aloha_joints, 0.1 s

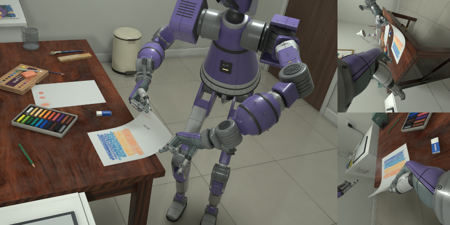R joints -21 29 20 138 50 -35 87, 347 -225 93, 51 81 -29, 63 -58 -52, 0, tips 14 38 125, 17 49 125, 7 45 63, -10 43 56. L joints 121 22 -124 67 -2 37 25, 617 -20 114, 56 -43 -71, 62 79 0, 72, tips 15 12 123, 16 -106 124, 6 -44 74, -10 -40 66. Torso joints 395. Camera 1600 241 941, -81 -24 -53, -36 92 13
[2.110, 0.376, -2.172, 1.178, -0.042, 0.646, 0.444, 0.75, 0.015, 0.012, 0.123, 0.016, -0.106, 0.124, 0.006, -0.044, 0.074, -0.010, -0.040, 0.066, -0.363, 0.511, 0.342, 2.408, 0.875, -0.609, 1.518, 0.00, 0.014, 0.038, 0.125, 0.017, 0.049, 0.125, 0.007, 0.045, 0.063, -0.010, 0.043, 0.056, 0.395]

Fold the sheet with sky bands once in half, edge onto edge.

[2.110, 0.375, -2.173, 1.176, -0.042, 0.647, 0.444, 0.75, 0.015, 0.012, 0.123, 0.015, -0.106, 0.124, 0.006, -0.043, 0.075, -0.010, -0.040, 0.066, -0.315, 0.613, 0.399, 2.389, 1.032, -0.741, 1.638, 0.01, 0.016, 0.055, 0.120, 0.019, 0.037, 0.120, 0.007, 0.044, 0.063, -0.010, 0.042, 0.056, 0.395]
